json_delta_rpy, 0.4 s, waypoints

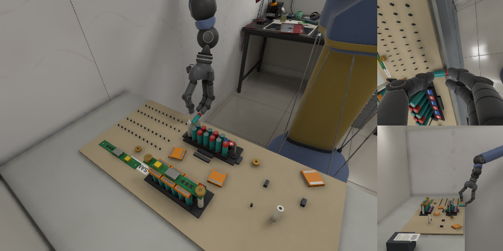R 601 -589 60, 39 0 -92, -83 42 -36, 27, tips 0 -25 176, 15 25 178, -15 24 178. Base. Camera 1147 -312 529, -64 -37 -67, -46 88 -5

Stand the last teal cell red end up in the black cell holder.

{"arm": {"position": {"x": -15.0, "y": 0.5, "z": -4.6}, "rotation": {"roll": 13.6, "pitch": -13.8, "yaw": -18.9}, "thumb": {"thumb_x": 0.0, "thumb_y": -0.7, "thumb_z": 0.0}, "index": {"index_x": 0.0, "index_y": -1.4, "index_z": -0.2}, "middle": {"middle_x": 0.0, "middle_y": 0.7, "middle_z": 0.0}}, "base": {"forward": -0.1, "left": 0.0, "turn_left": 0.0}}
